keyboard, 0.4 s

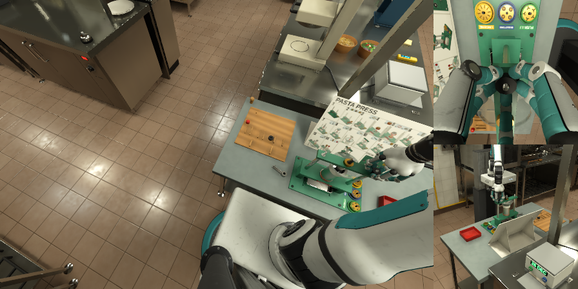R 613 631 223, 1 100 0, -98 1 -22, 24, tips 0 -20 146, 19 -6 147, 12 16 146, -11 16 146, -19 -6 147. Base. Camera 890, 0 88 47, 100 0 0

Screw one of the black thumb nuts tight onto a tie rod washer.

> i1 e44 x15 thumb 0 2 -1 index -4 1 -2 middle -2 -3 -3 ring 2 -3 -2 little 3 0 -2
